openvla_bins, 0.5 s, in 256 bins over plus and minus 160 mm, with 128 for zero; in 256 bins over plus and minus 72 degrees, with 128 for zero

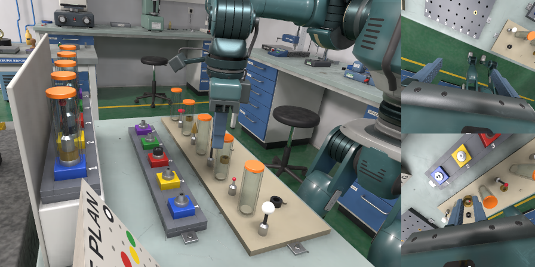R 32 9 529, -8 90 43, 2 -43 90, 21. L 331 -37 272, -8 90 42, -51 -40 76, 110. Base. Camera 1213, 8 -90 -42

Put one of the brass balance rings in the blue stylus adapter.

83 180 94 128 128 128 42 128 128 128 128 128 128 255 128 128 128
